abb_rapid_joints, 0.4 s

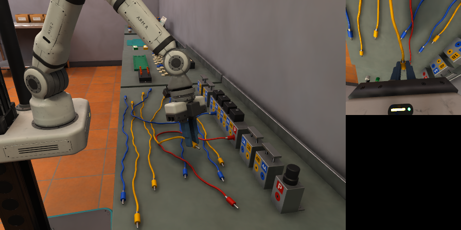R joints 35 26 110 -21 30 48, 496 -351 995, 13 -31 -94, 91 41 -1, 13. Torso joints 527. Base. Camera 303 -938 1377, 20 88 -44, 98 -22 1
MoveAbsJ [34.8,25.6,109.6,-21.2,29.6,47.8], vmax, fine, tool0;
g_MoveTo 13.0;
Set_torso [526.6];
Set_base [0.0,0.0,0.0];

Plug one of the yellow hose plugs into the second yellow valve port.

MoveAbsJ [32.1,19.0,111.7,-10.6,30.9,23.3], vmax, fine, tool0;
g_MoveTo 0.0;
